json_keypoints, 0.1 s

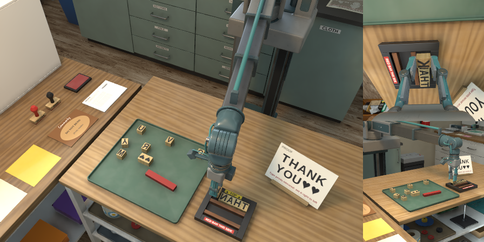R 927 160 65, 0 0 -100, -100 0 0, 29. Camera 1484 329 997, -60 -32 -73, -47 88 0
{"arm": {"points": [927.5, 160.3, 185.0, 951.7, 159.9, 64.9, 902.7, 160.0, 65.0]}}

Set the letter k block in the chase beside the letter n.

{"arm": {"points": [927.5, 160.3, 178.0, 947.8, 159.9, 57.9, 906.5, 160.0, 58.0]}}
